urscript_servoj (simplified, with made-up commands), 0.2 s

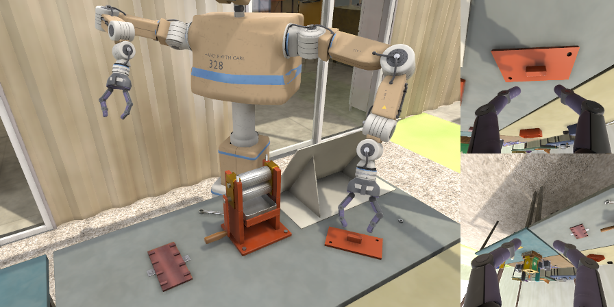R joints 127 64 -121 136 -65 -16 53, 400 -333 337, 53 7 -84, -24 97 -7, 54, tips 0 -35 146, 0 35 146. L joints 74 79 -127 94 -13 -12 13, 338 544 75, 42 3 -91, -7 100 0, 57, tips 0 37 146, 0 -36 146. Torso joints 636. Base. Camera 1208 592 788, -76 -42 -49, -46 89 -5
right: servoj([2.2192, 1.1227, -2.1144, 2.3745, -1.1369, -0.2768, 0.9208])
right: rq_move(147)
right: set_thumb([0.000, -0.035, 0.146])
right: set_index([0.000, 0.035, 0.146])
left: servoj([1.2982, 1.3842, -2.2228, 1.6326, -0.2216, -0.2120, 0.2186])
left: rq_move(141)
left: set_thumb([0.000, 0.037, 0.146])
left: set_index([0.000, -0.036, 0.146])
set_torso([0.636])
set_base([0.000, 0.000, 0.0000])

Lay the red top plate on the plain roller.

right: servoj([2.2173, 1.1230, -2.1151, 2.3743, -1.1355, -0.2787, 0.9198])
right: rq_move(145)
right: set_index([0.000, 0.036, 0.146])
left: servoj([1.2561, 1.3725, -2.1982, 1.6184, -0.2047, -0.2117, 0.2177])
left: rq_move(140)
left: set_thumb([0.000, 0.036, 0.146])
left: set_index([0.000, -0.035, 0.146])
set_base([0.000, 0.000, -0.0003])
